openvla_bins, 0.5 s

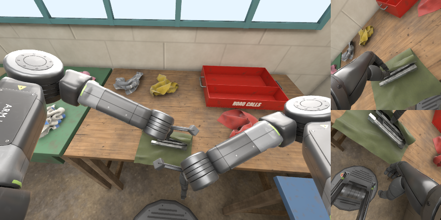R 67 282 502, -9 91 39, 19 -37 91, 55, tips 15 12 124, 21 81 125, 4 82 125, -13 82 122, -28 84 109. L 11 113 590, -1 72 69, -17 68 -71, 0, tips 14 -42 125, 16 -55 126, 6 -45 62, -10 -43 56, -22 -42 51. Base. Head 4 46. Camera 1378, 0 -66 -75

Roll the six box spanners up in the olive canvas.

127 126 127 130 128 128 147 128 128 128 128 128 128 128 128 128 128 128 128 128 128 128 128 127 129 126 128 128 1 128 128 128 128 128 128 128 128 128 128 128 128 128 128 128 128 128 128 128 128
